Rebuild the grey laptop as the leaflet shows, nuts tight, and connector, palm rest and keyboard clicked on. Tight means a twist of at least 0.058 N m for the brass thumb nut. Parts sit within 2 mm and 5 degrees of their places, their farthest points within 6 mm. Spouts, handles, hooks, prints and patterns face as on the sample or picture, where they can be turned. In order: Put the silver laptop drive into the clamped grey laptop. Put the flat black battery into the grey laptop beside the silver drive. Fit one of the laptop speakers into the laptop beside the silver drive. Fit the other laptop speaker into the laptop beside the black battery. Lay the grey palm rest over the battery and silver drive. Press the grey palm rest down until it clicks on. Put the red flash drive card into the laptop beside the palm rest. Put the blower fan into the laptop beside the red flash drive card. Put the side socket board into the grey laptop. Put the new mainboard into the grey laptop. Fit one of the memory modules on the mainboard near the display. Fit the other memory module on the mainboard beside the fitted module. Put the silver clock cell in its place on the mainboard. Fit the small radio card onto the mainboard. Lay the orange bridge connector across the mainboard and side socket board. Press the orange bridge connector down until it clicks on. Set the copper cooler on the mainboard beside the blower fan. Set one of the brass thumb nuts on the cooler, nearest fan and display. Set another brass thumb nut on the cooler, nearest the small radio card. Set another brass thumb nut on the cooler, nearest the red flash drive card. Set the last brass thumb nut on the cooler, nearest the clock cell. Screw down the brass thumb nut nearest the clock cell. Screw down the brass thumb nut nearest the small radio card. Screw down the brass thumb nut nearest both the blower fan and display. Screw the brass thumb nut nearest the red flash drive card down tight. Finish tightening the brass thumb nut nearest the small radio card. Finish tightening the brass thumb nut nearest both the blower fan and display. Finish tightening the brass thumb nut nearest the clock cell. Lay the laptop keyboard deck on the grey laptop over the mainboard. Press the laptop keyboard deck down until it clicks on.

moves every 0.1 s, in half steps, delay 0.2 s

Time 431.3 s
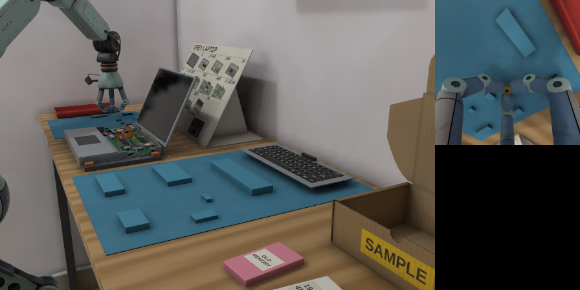C516 R405577632500600501573499569010t500486632i511506632m489506632e377466561

R528480401499504501500
R530488399499506501500
R530496399499506499500
R530500399499506499500
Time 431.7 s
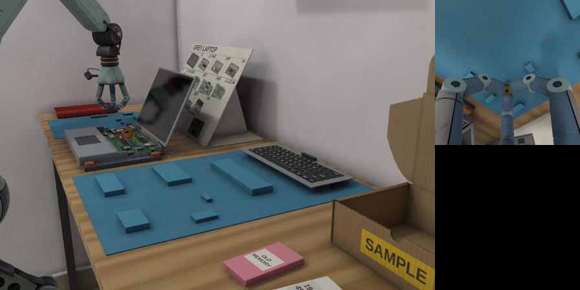C516 R411571611500600501575500566010t500486632i511506632m489506632e377456546

R530500397499506501500
R530500399499504501500
R530502399497504500500
R529504398497506500500
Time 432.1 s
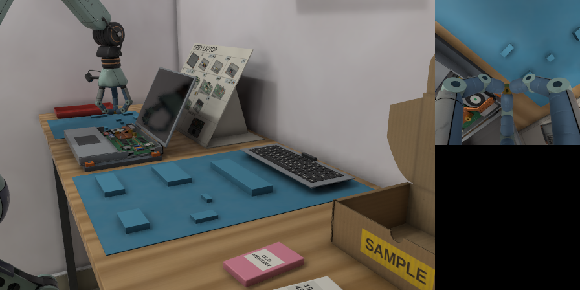C516 R418571588500600501578500563010t500486632i511506632m489506632e377450534

R529504398500506500500
R528506401500506500500
R527510408
R522512426497504500500
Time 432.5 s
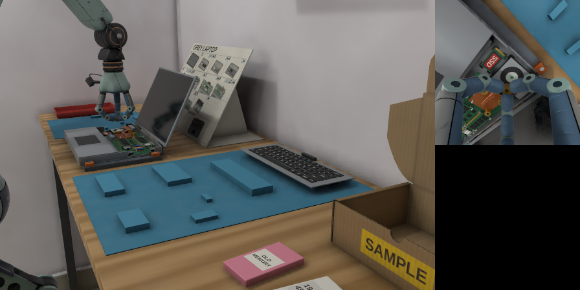C516 R424572566500600501580500559010t500486632i511506632m489506632e376447525

R517512444t500503498m503498498
R511510465
R505508485
R500506494
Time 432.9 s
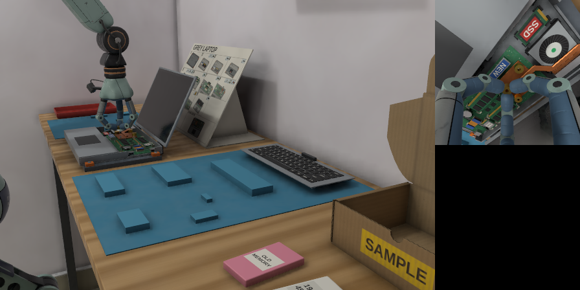C516 R429574551499600501582500557010t500486632i511506632m489506632e377447522

hold
R500500500
hold
hold
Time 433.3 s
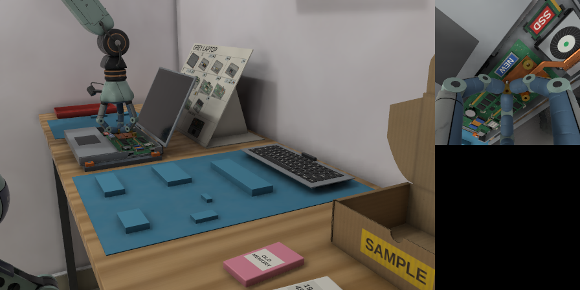C516 R429575550500600500582500557010t500487632i511506632m489506632e378447522

R503504500500502500500
R503508500
R503510500
R500510500
R500510500
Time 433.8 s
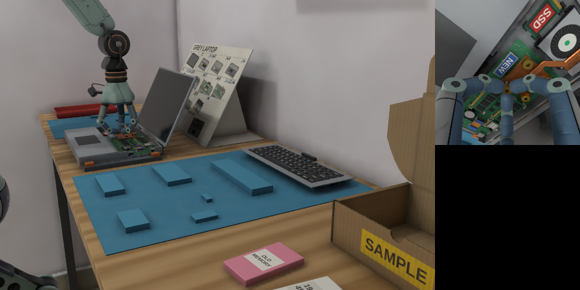C516 R429577550500600500582500557010t500487632i511506632m489506632e379448523

R500510500
R500508500
R500506500
R500506500
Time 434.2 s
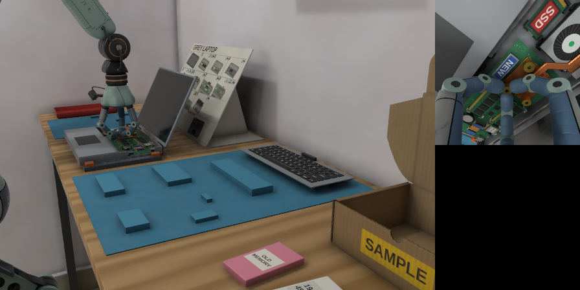C516 R429579550500600500582500557010t500487632i511506632m489506632e380448523

R500506500
R500500500
R501498501
hold
hold
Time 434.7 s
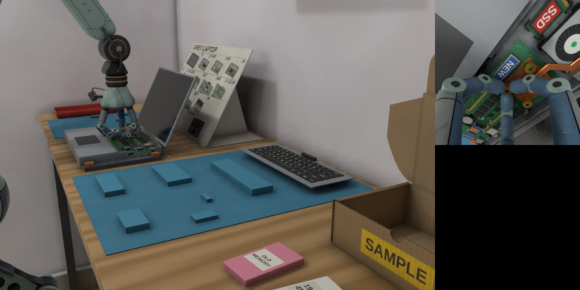C516 R429579549500600500582500557010t500487631i510506632m488506632e381449524

hold
hold
Rt500501499i498498498m503499498
Rt500501500i499500500m501500500
Rt500498500i501501500m498501500
Rt500497500i503502500m497502500
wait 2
Rt500499500
hold
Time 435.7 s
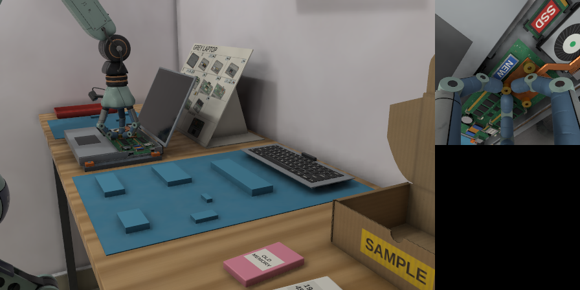C516 R429579550500600500582500557017t500483631i514508632m485508633e381449524

R500498500
R500494500
R500484500i501501500
R499470499t500500501m500501500
R499462499i501501500
R500466500
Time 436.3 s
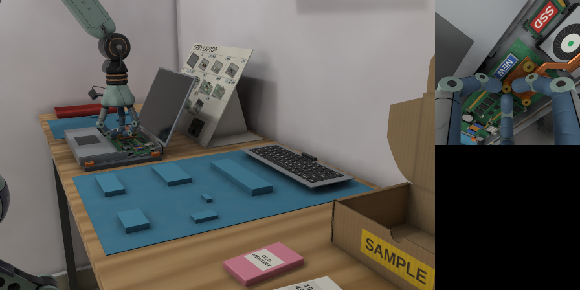C516 R429576550500600500582500557017t500483632i514508632m485508633e378447522

R500476500
hold
R500498500
hold
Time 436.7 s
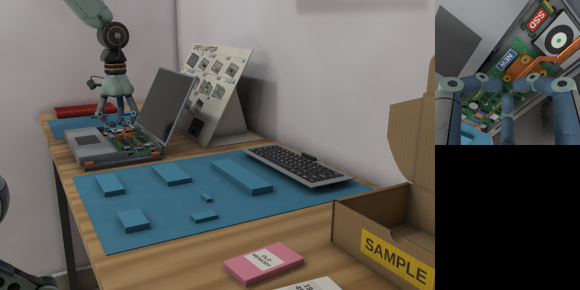C516 R429570550500600500582500557018t500483632i515509632m485508633e375445520

hold
Rt500498501i502501501m498501501
Rt500487509i511506509m489506509
Rt500468516i530517517m470518517
Rt500452514i542524514m458524514
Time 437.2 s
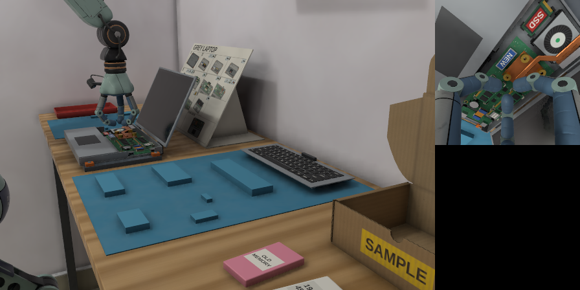C516 R429570550500600500582500557025t500479635i518510635m482510635e375445520

Rt500452505i540523505m460523505
Rt500467498i529517497m471517497
hold
hold
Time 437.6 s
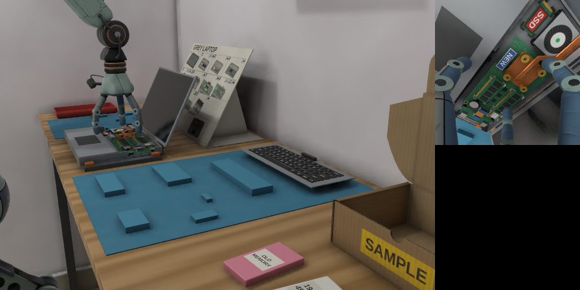C516 R429570550500600500582500557133t500424648i564537649m436537649e375445520

hold
R500500500500494500500t500501500i498499500m502499500
R500500500500488500500t500515500i489494500m510494500
R500500500500478500500t500513500i489494500m510494500
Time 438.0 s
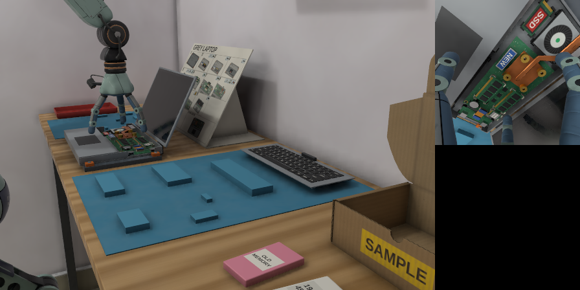C516 R429570550500600500581500558142t500419647i570540646m430540647e375445520

R500500500500470500500t500510500i490494500m509495500
R500500500500464500500t500505500i490494500m509495500
R500500500500462500500t500504500i490494500m510494500
R500502500500462500500t500505500i490494500m509494500
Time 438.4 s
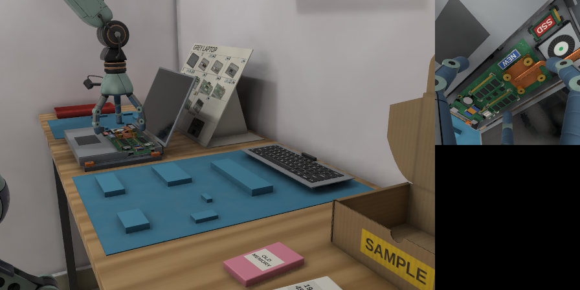C516 R429570550500600500567500574116t500433647i556532647m443533647e375445520

R500502500500462500500t500506500i490494500m509494500
R500500500500462500500t500508500i490494500m510494500
R500500500500460500500t500508500i490494500m510495500
R500500500500462500500t500509500i490494500m510495500
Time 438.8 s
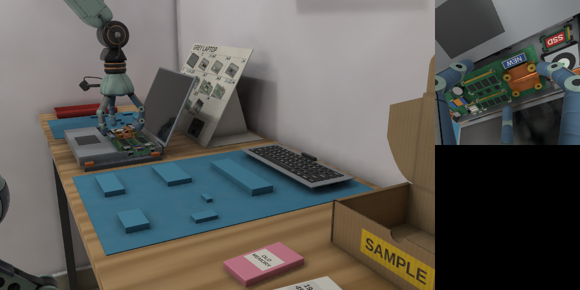C516 R429570550500600500543500590092t500441647i543525647m455526647e375445521

R500502500500462500500t500509500i490494500m510494500
R500502500500462500500t500508500i489494500m511494500
R500500500500462500500t500511500i489494500m511494500
R500500500500462500500t500512500i489494500m511494500
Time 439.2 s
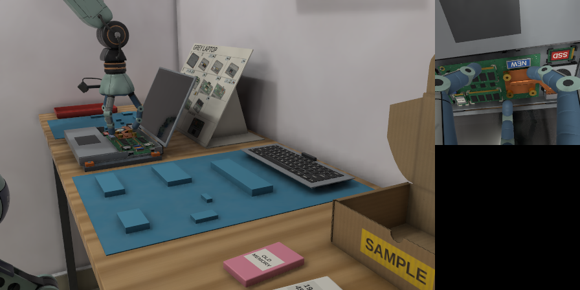C516 R429570549500600500515500599066t500452647i532518647m467519647e375445521

R500500500500462500500t500513500i489494500m511493500
R500502500501462501500t500513500i489494500m511493500
R500502500501462501500t500514499i495497499m506497499
R500500500500462500500t500514499i496497499m506497499
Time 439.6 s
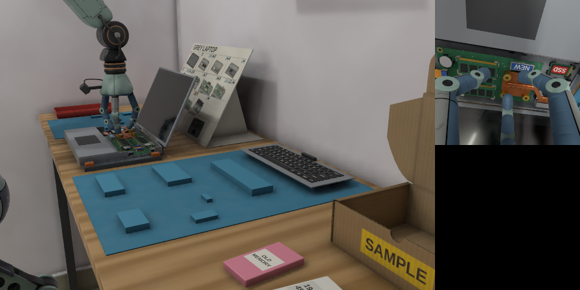C516 R429570550500600500485500599036t500468647i519511647m480512647e375445521

R499500501500462500500t500503499i497498499
R499500501500462500500t500504498i490494496m510494496
R500502500500462500500t500504500i499500500m501499500
R500502500500462500500t500503501
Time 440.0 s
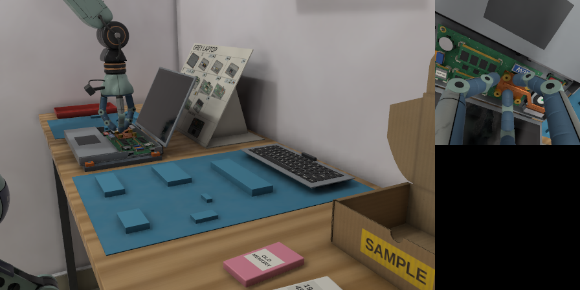C516 R429570550500600500458500591019t500478646i513507645m486508646e375445521

R500500500500462500500t500502501i504502502
R500500500500460500500t500502499i498498499m503498499
R500500500500462500500t500508496i489493494m511493494
R500502500500462500500t500503499i497498499m503498499
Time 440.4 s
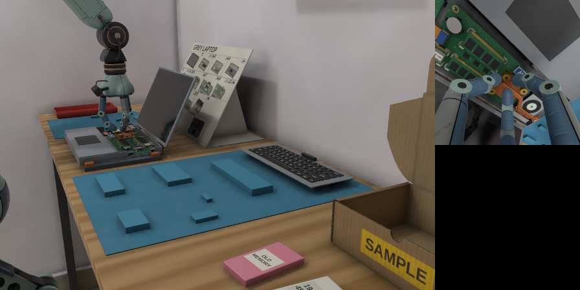C516 R429571550500600500433500574017t500482646i513508646m486508646e375445521

R500502500500462500500t500506498i494497497m506497497
R500500500500462500500t500497503i507505504m493504504
R500500500500462500500
R500500500500462500500t500496502m494504503
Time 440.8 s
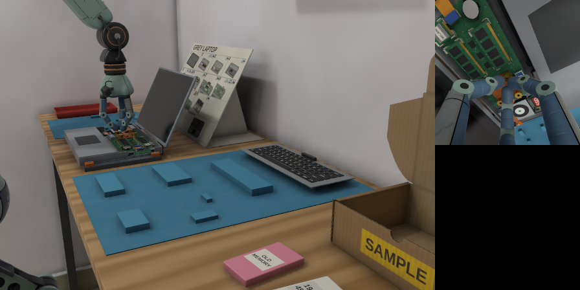C516 R429571550500600500414500551005t500487645i508504643m492504644e375446521

R500502500500462500500
R500502500501462501500
R500500500501462501500
R500500500500462500500
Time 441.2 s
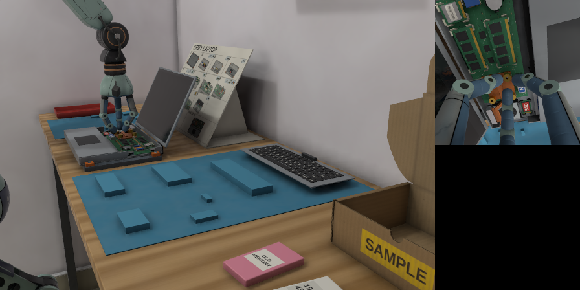C516 R429571550500600500403500524017t500483647i514508647m486508647e375446521

R500500500500462500500
R500500500500462500500
R500502500500464500500
R500504500500468500500
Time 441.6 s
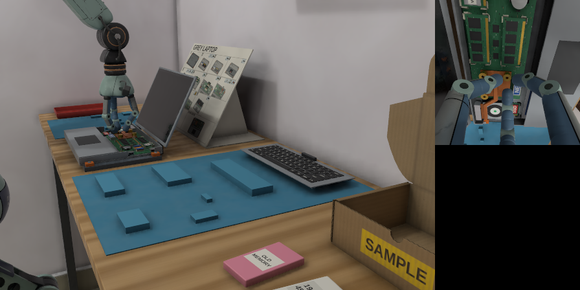C516 R429571550500600500400500495017t500483647i514508647m486508647e375446521

R500506500500476500500
R500510500500486500500
R500512500500494500500
R500510500
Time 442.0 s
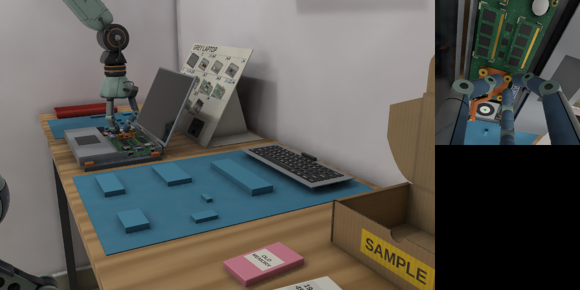C516 R429573550500600500403500476017t500483647i514508647m486508647e376446522

R500508500
hold
hold
hold
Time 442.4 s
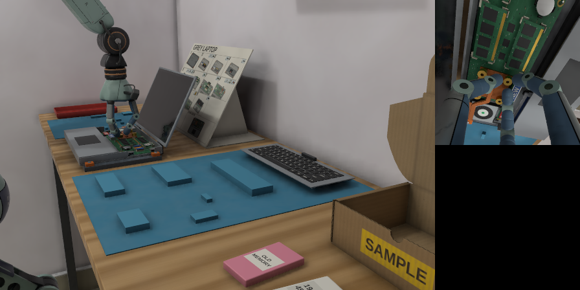C516 R429574550500600500403500476017t500483647i514508647m486508647e377447522

R500502500t500505500i496497500m505497500
hold
R499502499t500505500i495497500m505497500
R499502499501508499500t500500499i499500500m505497500
R500502500501548499500t500503499i496497498m504498498
R499502501500594500500t500507497i492495495m508496495
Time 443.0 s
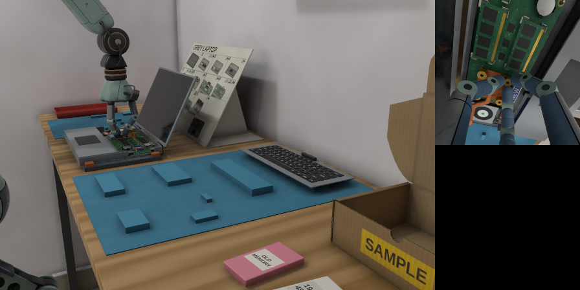C516 R429575550500600500403500476009t500487647i511507648m490506647e377447522

R501502501499614501500m507496495
R501504501500618500500m505496496
R499504501500618500500i493498497m503497498
R499506501500618500500i493497497m505497498
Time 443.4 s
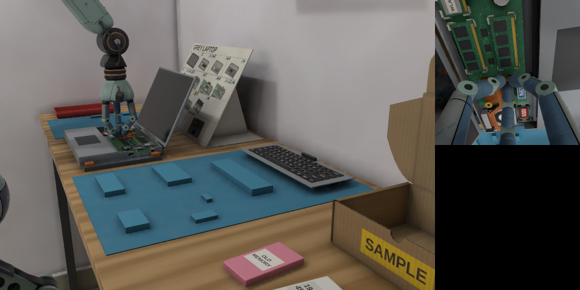C516 R429574550500600500410500543002t500490645i510504646m494504645e377447522

R501506501500620500500t500504498i493497497m506496497
R501506501500618500500t500505498i492497496m507496496
R500506500499618501500t500506497i490496495m508496495
R500506500499620501500i489496494m509495494
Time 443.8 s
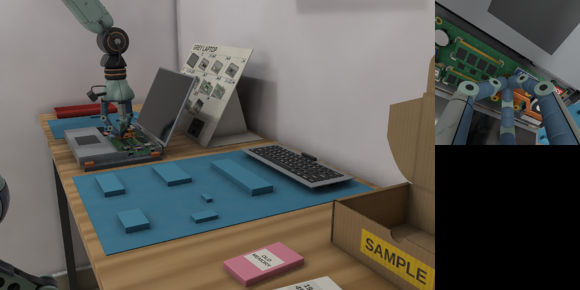C516 R429574550501600500477500597000t500491645i508503645m494503645e377447522

R500506500500620500500t500507496i489495493m510494493
R500506500501620499500t500508496i488494493m511494493
R500506500500620500500t500509495i487494492m513494492
R499506501500616500500t500510495i486493491m514493491
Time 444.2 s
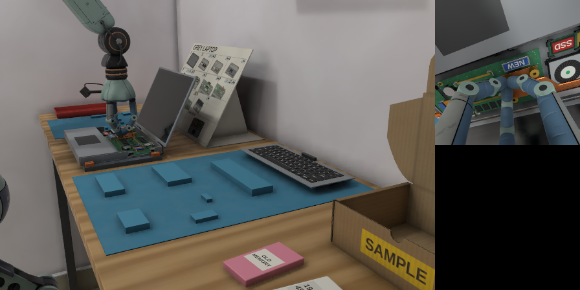C516 R430574550500600500562500579000t500491645i508503645m493503645e378447522

R499506501500618500500
R499506501500622500500t500511494i484492490m516492490
R499506501500618500500t500512493i484491488m517491488
R499506501500618500500
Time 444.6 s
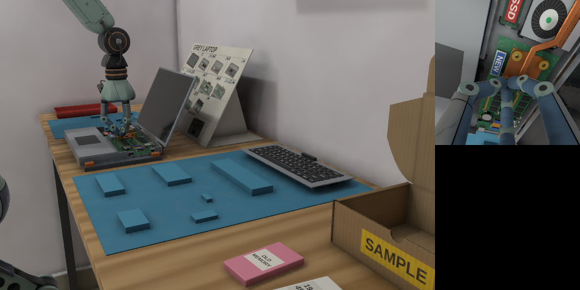C516 R430574549500600500600500502000t500492645i507504645m493503645e378447522

R499506501501618499500
R498506504501620499500
R498506504500620500500
R498506504500618500500
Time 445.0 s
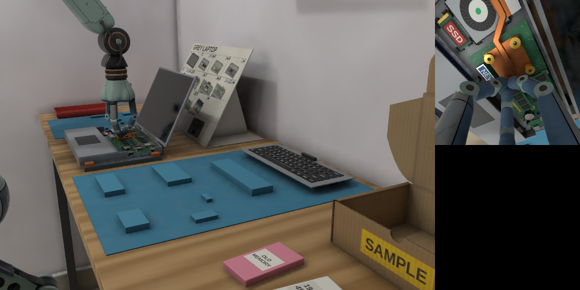C516 R429574549500600500564500423000t500492645i507504645m493503645e377447522

R498506504499616499500
R500506503499620499500
R500506503500618500500
R500504503500610500500i483490488
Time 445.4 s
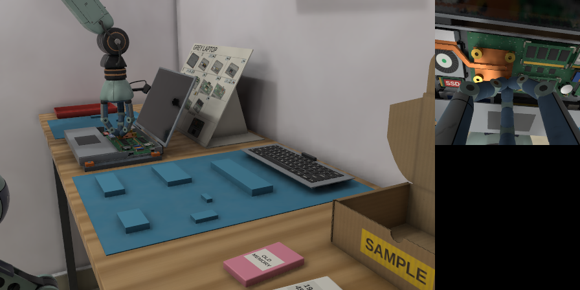C516 R429574549500600500481500402000t500492645i507504645m493504645e377447522

R500498503500568500500t500507496i488493492m512494492
R500494503500518500500t500498499i499499498m501500498
R501494501501456499500t500492501i506504501m493504501
R503496500501406499500t500492502i507504502m492505502
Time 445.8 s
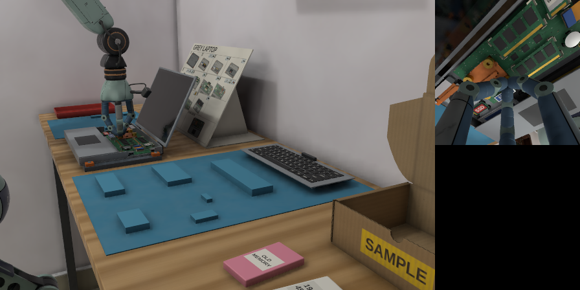C516 R429574549499600500427500432000t500492645i508504645m493504645e377447522

R503500500500388500500i506504502
R503502500500384500500
R500500500500380500500
R500500500501380501500
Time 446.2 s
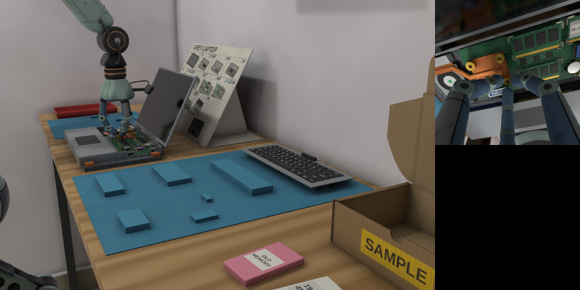C516 R429574549500600500485500401016t500484646i514508646m487508646e377446522

R501500501501382501500
R503500500500382500500
R501500501500384500500
R500500503500382500500
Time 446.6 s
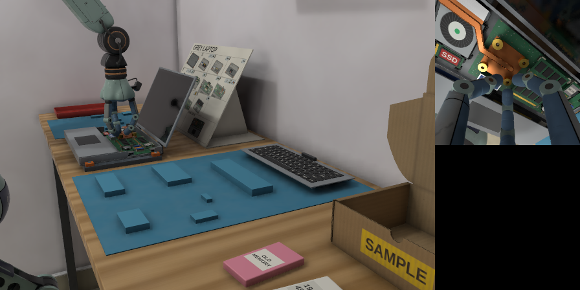C516 R430574549500600500569500427017t500484646i514508647m486509646e377447522

R501500501501382501500
R500500500501384501500
R500500500500382500500
R499500501500380500500
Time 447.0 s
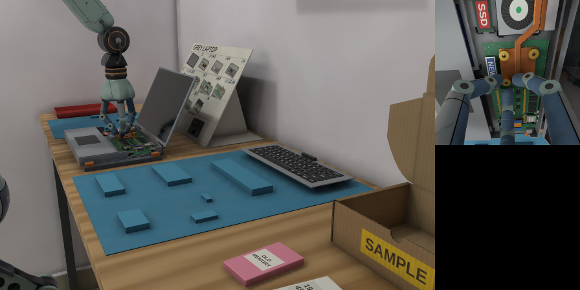C516 R430574550500600500600500507017t500484646i514508647m486509646e377447522

R499500501500380500500
R499500501500384500500
R499500501500384500500
R499500501500382500500
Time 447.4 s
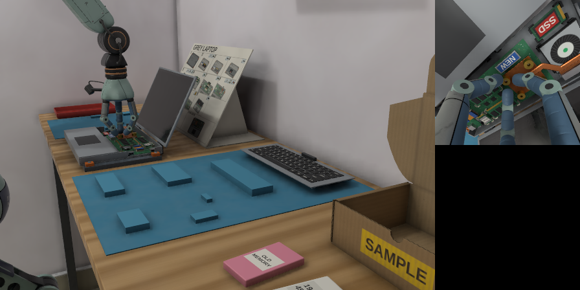C516 R429574550500600500557500582017t500484646i514508647m486509646e377447522

R500500500500382500500
R499500499500380500500
R499500499499382501500
R499502499499382501500
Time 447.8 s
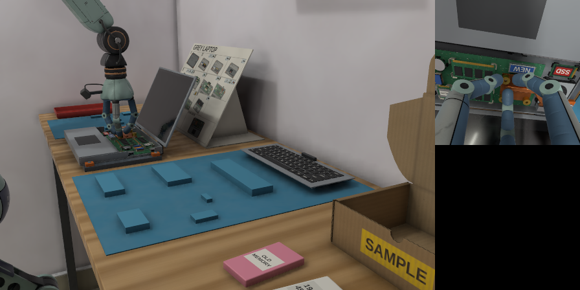C516 R429574550500600500472500596017t500484646i514508647m486509646e377446522

R499502499501380501500
R499502499501382501500
R500504500500384500500
R500504500500392500500
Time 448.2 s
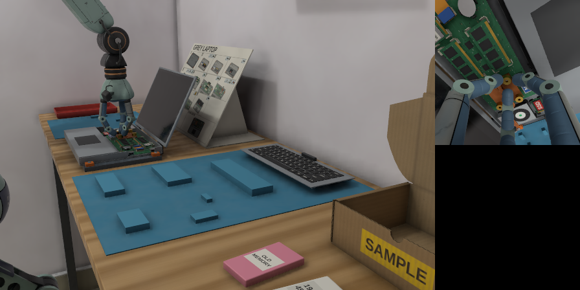C516 R429574550500600500407500538017t500484646i514508647m486509646e377447522

R499502499500432500500
R499500499500476500500
R500500500
hold
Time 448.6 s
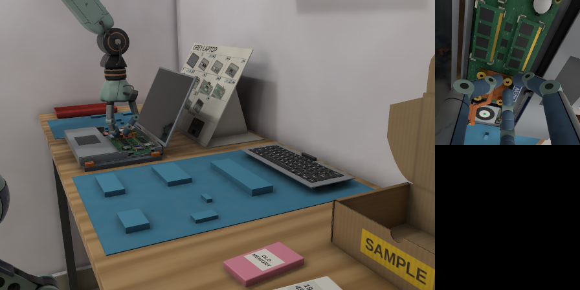C516 R429575550500600500403500476017t500484646i514508647m486509646e377447522

Rt500505500i496498500m504497500
R500502500
Rt500505500i496497500m504497500
R500502500t500499500i498499500m505497500
R500504500500508500500t500499500i500500499
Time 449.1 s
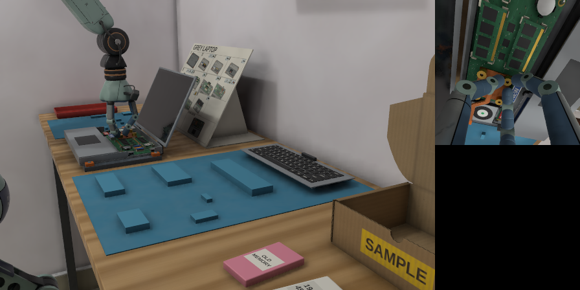C516 R429575550500600500403500475010t500487647i512507647m489506647e377447522

R500504500500550500500t500502499i498499499m501499499
R500502500500594500500t500508497i492495496m507496496
R500502500500614500500
R500502500500620500500m506496496
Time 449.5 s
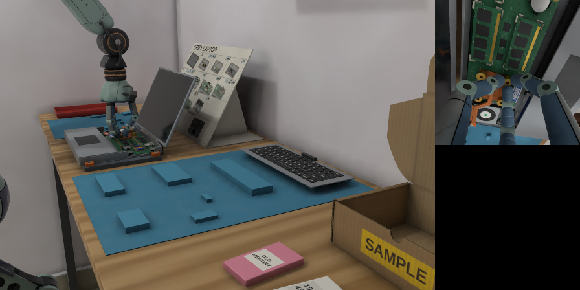C516 R429575550500600500400500500009t500487647i512507647m491505647e378447522

R500504500500618500500
R501506501500618500500i495497498m505497497
R501506501499618501500t500503499i494497497m505497497
R501506501499620501500t500504498i492496496m506496496
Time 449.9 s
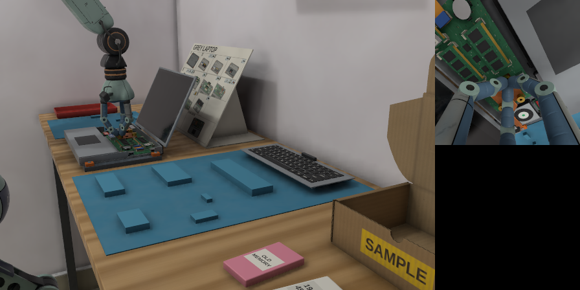C516 R429574550500600501437500577001t500492645i508504645m494504645e377447522

R500506500500622500500t500505497i491496495m507496495
R500506500500618500500t500506497i490495495m508495495
R500506500500620500500t500507496i490495494m509495494
R499506501500618500500t500508496i489494493m511494493
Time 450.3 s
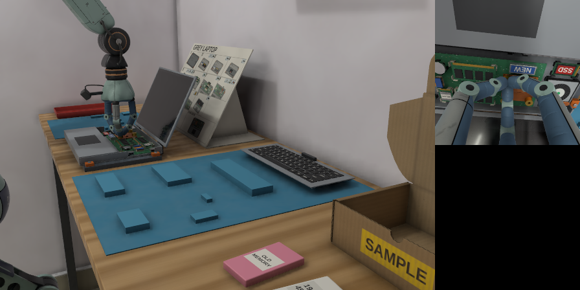C516 R430574550500600500521500598000t500491645i508504645m494503645e378447522

R499506501500620500500t500509496i488494493m512494493
R499506501500620500500t500510495i487493492m513493492
R499506501500618500500i486492491m514492491
R500506503500620500500t500511494i485491490m515492490
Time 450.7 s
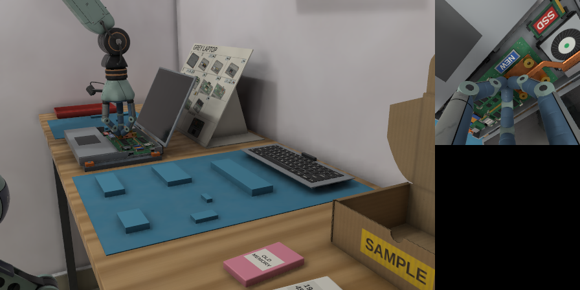C516 R430574549500600500589500545000t500492645i508504645m493503645e378447522

R500506503500622500500t500512493i484491489m516491489
R500506503500620500500t500513493i483490488m517491488
R500506503500620500500
R500506503500620500500
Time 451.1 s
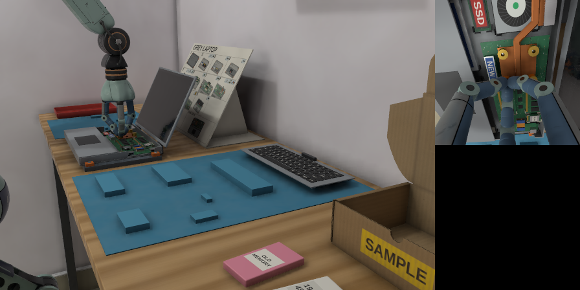C516 R430574549500600500591500459000t500492645i508504645m493504645e378447522

R500506503499620499500
R500506503499618499500
R500506503500620497500
R500506503501622499500
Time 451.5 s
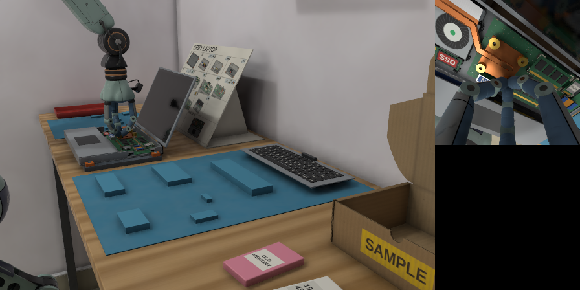C516 R429574549500600500526500404000t500492645i508505645m494504645e378447522

R500506503500620500500
R500504503500612500500t500512493
R501500501500570500500t500507495i488493492m511493492
R501494501500516500500t500498499i498499498m500499498
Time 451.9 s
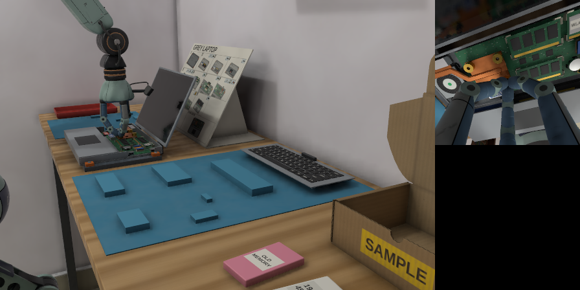C516 R429574549500600500441500419000t500493645i508505645m494504645e377447522

R501494501500456500500t500492501i505503501m493503501
R503498500500406500500t500491502i507504501m491504502
R503502500500384500500m493504502
R503500500500382500500
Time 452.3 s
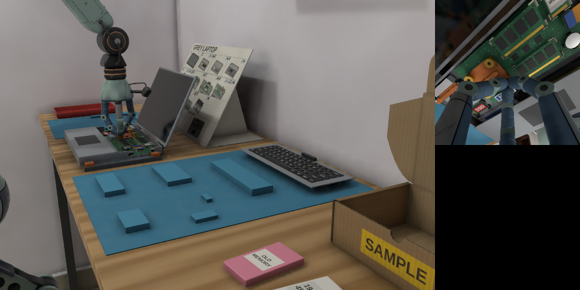C516 R429574549500600500445500416007t500488645i510506645m491505645e377447522

R500500500501382501500i501501501
R500500500501380501500
R503500500500380500500
R503500500500382500500
